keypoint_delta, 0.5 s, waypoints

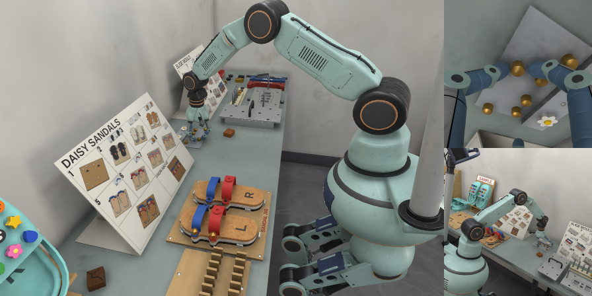R -107 576 992, -3 100 7, -97 -4 23, 86, tips 0 -20 147, 19 11 147, -96 56 128. Base. Camera 587, -1 54 84, 100 1 0

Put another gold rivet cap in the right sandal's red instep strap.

R500500500478500505522502495t500512499i485490496m499501499 B500500500
